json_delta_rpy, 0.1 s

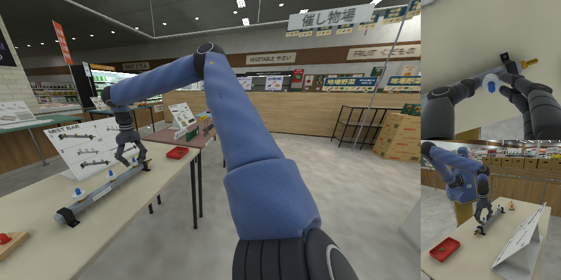R 830 -409 87, 1 0 -100, -16 -99 0, 38, tips 0 -31 176, 15 29 178, -15 29 178. Camera 108 -83 466, 52 -78 -35, -83 -56 0

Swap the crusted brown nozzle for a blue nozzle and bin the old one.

{"arm": {"position": {"x": 0.7, "y": -0.2, "z": 0.5}, "rotation": {"roll": 0.0, "pitch": 0.0, "yaw": 2.8}}}
